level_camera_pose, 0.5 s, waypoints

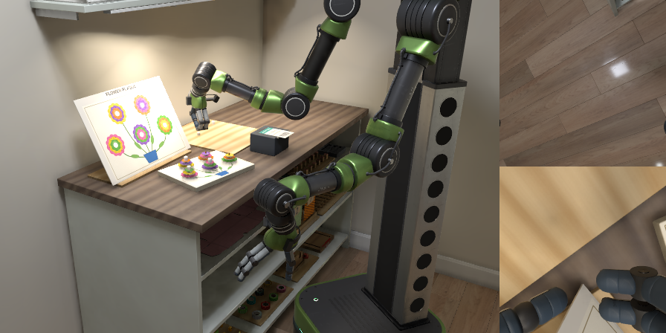R -191 655 1940, 0 100 -1, 46 -1 -89, 20, tips 0 -19 130, 12 18 131, -12 18 131. L 47 773 1137, -34 94 -1, 86 31 40, 126, tips 0 75 145, 12 -74 147, -12 -74 147. Base. Camera 1538, 0 39 92, 100 -1 0
R452664735500600499546499411020t500500500i500500500m500500500 L512693534466594499586531540126t500500500i500500500m500500500 B500500500

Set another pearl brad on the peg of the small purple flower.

R448674769500600500546500411021t500499500
